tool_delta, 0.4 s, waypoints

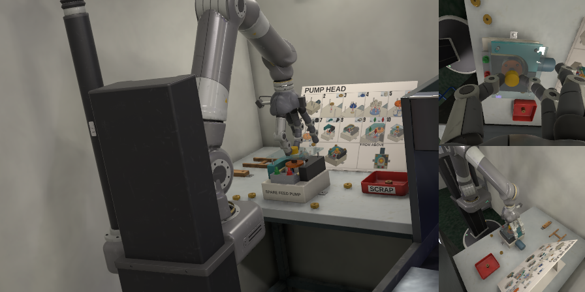R 151 447 1678, 0 100 0, 60 0 80, 25, tips 0 -25 175, 30 95 176, 0 23 178, -30 95 176. Camera 597, -4 24 97, 99 16 0

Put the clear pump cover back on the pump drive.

R502501512500500499485t500517494i500500500m500472488r500500500
